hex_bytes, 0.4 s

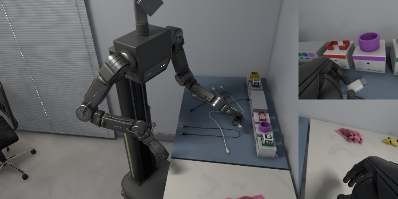R -14 1046 964, 27 94 20, 61 0 -79, 23, tips 13 22 105, 18 57 105, 3 57 105, -10 57 102, -23 59 92. L 440 1086 1191, 20 90 -39, -89 0 -45, 5, tips 15 -26 91, 15 -50 92, 5 -38 53, -9 -36 47, -19 -35 43. Base. Camera 1152, -5 58 81, 100 9 0

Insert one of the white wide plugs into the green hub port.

8037FC7FF800800800B7F80080080080080080080080080080080080080080080051A5236D097B7E14EFFFF800800800800800800800800800800800800800800800800800800
